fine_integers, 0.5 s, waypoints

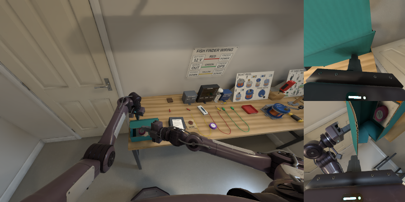R 462 1 242, 54 77 -34, -53 0 -85, 0. L 610 42 142, 2 0 -100, 40 92 1, 0. Base. Camera 138 -11 783, 71 -8 -70, -12 -99 0
46168,102,24157,-16553,9754,-1135,0,61045,4173,14211,6435,30576,26,0,0,0,0

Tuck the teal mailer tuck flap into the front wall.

46497,-49,22703,-16581,9625,-1142,15,60908,4200,14016,6435,30577,27,0,-2,-21,-1
